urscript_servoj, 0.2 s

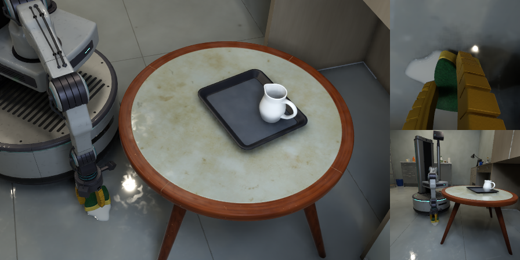R joints 32 97 91 -8 68, 342 -176 24, 0 0 -100, -99 17 0, 52. Torso joints 12. Camera 1043 -841 1438, -29 59 -75, 88 47 3
servoj([0.5568, 1.6883, 1.5833, -0.1321, 1.1834])
rq_move(124)
set_torso([0.012])

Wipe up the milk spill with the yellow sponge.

servoj([0.5374, 1.7230, 1.4999, -0.0835, 1.2028])
rq_move(132)
